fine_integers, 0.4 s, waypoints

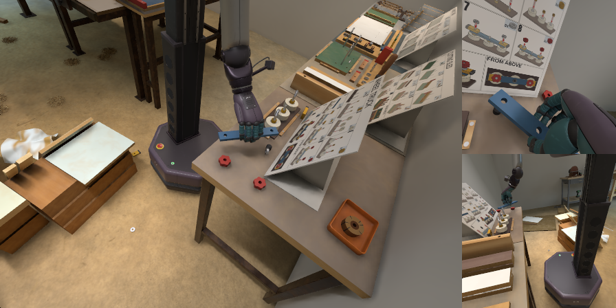R 500 -126 903, 5 11 -99, 97 -25 2, 25, tips 15 28 124, 22 69 125, 4 67 124, -13 64 121, -28 66 109. Base. Camera 790 -553 1412, -39 49 -78, 62 77 17
50017,-12563,90337,-24294,-18858,-1622,2474,1496,2819,12368,2151,6893,12521,429,6693,12444,-1271,6421,12089,-2801,6621,10949,0,0,0

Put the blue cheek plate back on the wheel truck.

50768,-8512,94455,-17013,-25333,-1355,1008,1785,5214,11549,2079,5299,12043,385,6045,12218,-1246,6061,11955,-2793,6606,10946,94,-75,7
